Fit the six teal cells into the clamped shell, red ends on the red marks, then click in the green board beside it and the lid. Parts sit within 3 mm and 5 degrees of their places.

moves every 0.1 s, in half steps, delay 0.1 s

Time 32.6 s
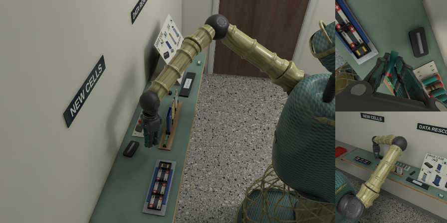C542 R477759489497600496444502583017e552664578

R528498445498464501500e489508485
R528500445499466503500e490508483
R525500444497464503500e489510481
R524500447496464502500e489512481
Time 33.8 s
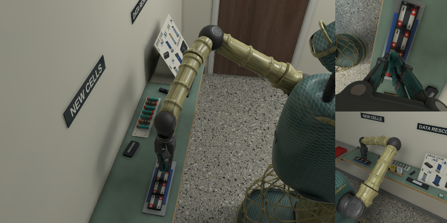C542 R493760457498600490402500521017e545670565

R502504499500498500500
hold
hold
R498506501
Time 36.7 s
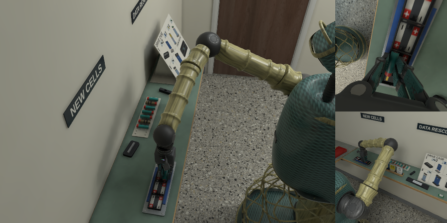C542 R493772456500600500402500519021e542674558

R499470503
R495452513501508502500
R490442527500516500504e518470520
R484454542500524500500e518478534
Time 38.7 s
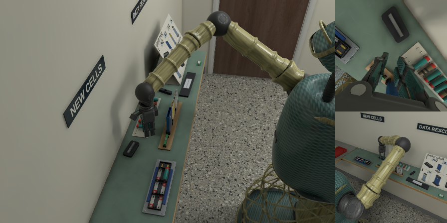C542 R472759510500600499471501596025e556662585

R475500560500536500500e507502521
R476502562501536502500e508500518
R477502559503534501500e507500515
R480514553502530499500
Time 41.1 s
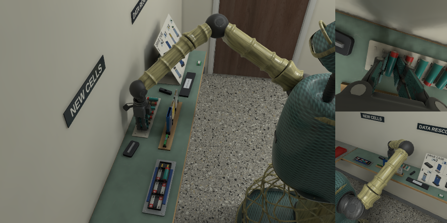C542 R462773533500600500519500598025e555668592

hold
hold
R500498500
R500486500
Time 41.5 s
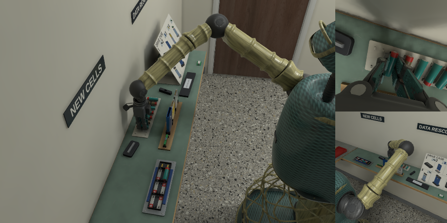C542 R462773533500600500519500598017e555668592

R501468497501498502500
R504446489501494502500
R507434477500488500500e514476498
R510446460498478501500
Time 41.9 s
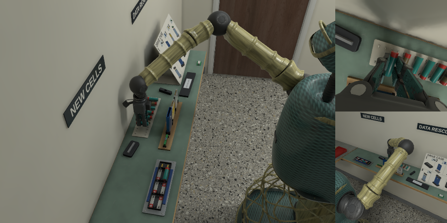C542 R463765532499600500516500599017e557665591

R515470447498468501500
R516488440498464501500
R517496437498464501500e492504486
R518502439499464503500e490508487
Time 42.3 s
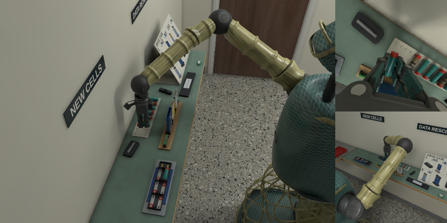C542 R466758520499600499492501600017e558662589

R518502439497464503500e490508487
R518498439496464502500e489506485
R518498439498464501500e488506483
R518500439499464503500e487508482
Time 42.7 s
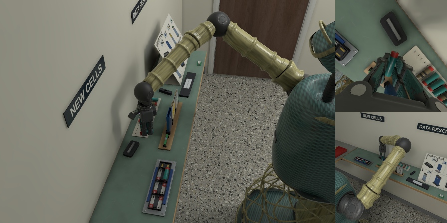C542 R470759507498600497465502593017e555664586

R518500439499464503500
R518498439496464502500
R518500439496464502500
R518500439498464501500e486512480
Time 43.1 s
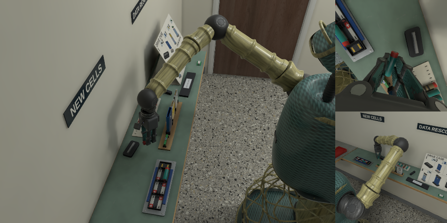C542 R474759493497600495440502580017e553665581

R517500442499464503500e485514481
R518500439497464503500e486512478
R518500439496464502500e486512475
R518500439498464501500e486514474
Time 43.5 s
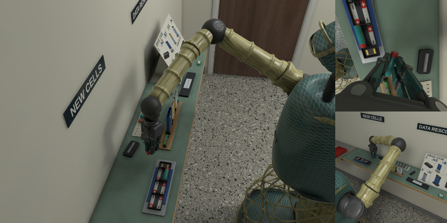C542 R479759478497600493418502557017e549668574

R518498439499464503500e486514474
R519498441499464503500e486514474
R519502441496466502500
R517514446496468502500
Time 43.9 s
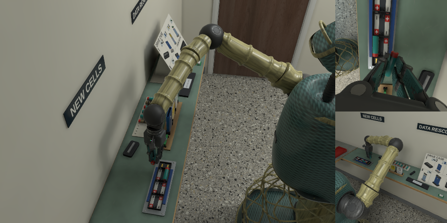C542 R482759466498600492407501536017e546670569

R514524454499472503500
R509530472499484503500
R503530488500494500500
R501518497
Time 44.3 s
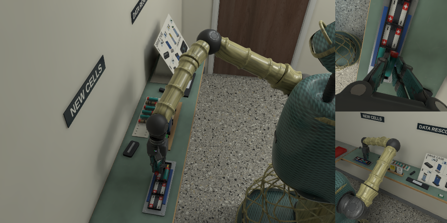C542 R485764458498600491402500519017e543674564

R500504500
hold
hold
R501508502e497510508
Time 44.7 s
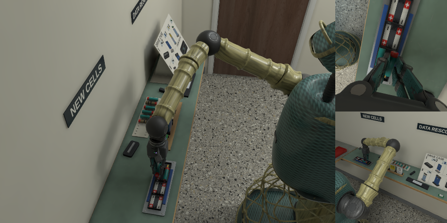C542 R485766458498600491402500519017e543675563

R503516503498498501500
R501518502
R501514502500500500500
R502508504
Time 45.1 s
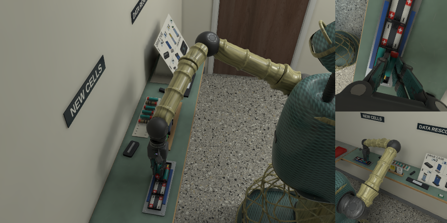C542 R485769458498599490402500518017e542677564

R503504505502500499500
R502506504508500498500
R501510502514500498500
R500514500514500498500
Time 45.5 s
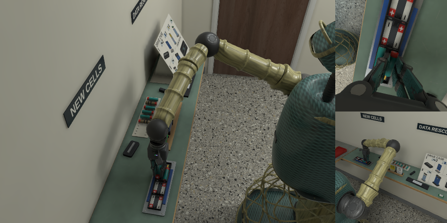C542 R485771458499600495402500518017e542677561

R500516500510500498500
R500516500
R500520500
R500520500
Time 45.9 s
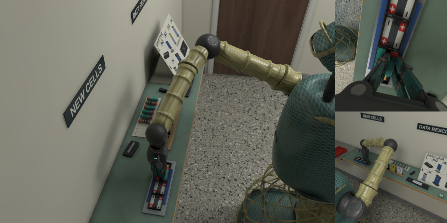C542 R485772458500600500402500519017e541676557

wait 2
R498510501
R498500501499500498510
R498498501500500500504e498506505
R500496500e498504505
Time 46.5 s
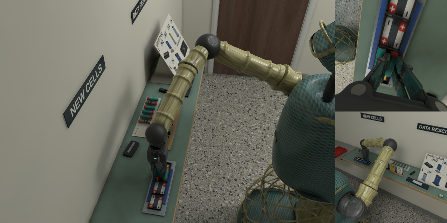C542 R485772458500600500402500519023e541676557

R502484499
R504476498
R516484497
R526496495
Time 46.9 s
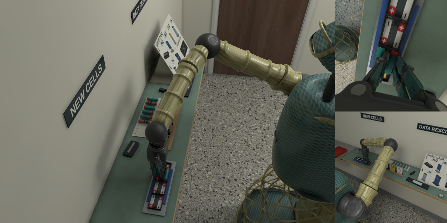C542 R485769458500600500402500519021e542675557

R522512494
R507524497
R502534499
R502540499e489524501
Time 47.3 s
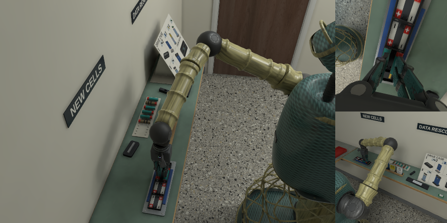C542 R489769457499600500402499519021e543673557

R500538500e489524501
R500538500
hold
hold
